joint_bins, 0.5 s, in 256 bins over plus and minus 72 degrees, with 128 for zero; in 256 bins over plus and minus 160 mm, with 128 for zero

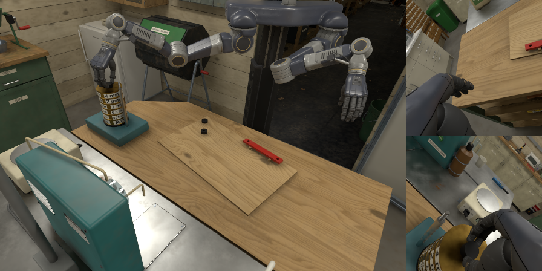R joints 89 81 -24 42 50 -89 -34, 279 -787 1111, -1 -1 -100, 86 -51 0, 22, tips 15 27 124, 23 64 125, 6 64 125, -10 43 56, -22 41 51. L joints -57 74 67 119 -48 -105 -63, 451 141 1069, 0 0 -100, -94 34 0, 96, tips 15 12 123, 21 -106 124, 4 -106 125, -13 -107 122, -28 -104 102. Torso joints 605. Base. Camera 1277 -480 1593, -79 7 -61, 7 100 2

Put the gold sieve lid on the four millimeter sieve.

128 128 128 128 128 128 128 80 127 103 135 130 142 131 128 142 132 128 128 128 128 128 128 128 128 128 128 128 128 128 255 128 128 128 128 128 128 128 128 128 128 128 128 128 128 128 128 128 128 128
